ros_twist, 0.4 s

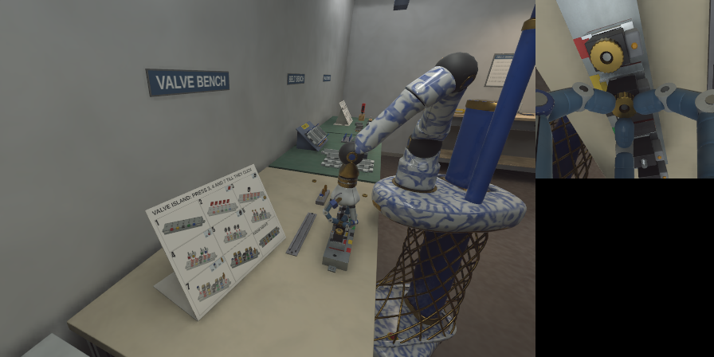R 413 144 94, 0 0 -100, 25 -97 0, 19, tips 0 -18 132, 15 9 131, -15 8 131. Base. Camera 758 841 565, -12 -92 -38, -99 12 1

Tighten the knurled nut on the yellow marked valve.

twist: {linear: {x: 0.002, y: 0.001, z: 0.000}, angular: {x: 0.01, y: 0.00, z: -2.09}}
gripper: {position: 0.004}
thumb: {thumb_x: 0.000, thumb_y: 0.007, thumb_z: -0.004}
index: {index_x: -0.008, index_y: -0.004, index_z: -0.005}
middle: {middle_x: 0.008, middle_y: -0.004, middle_z: -0.002}
cmd_vel: {linear: {x: 0.000, y: 0.000}, angular: {z: 0.000}}
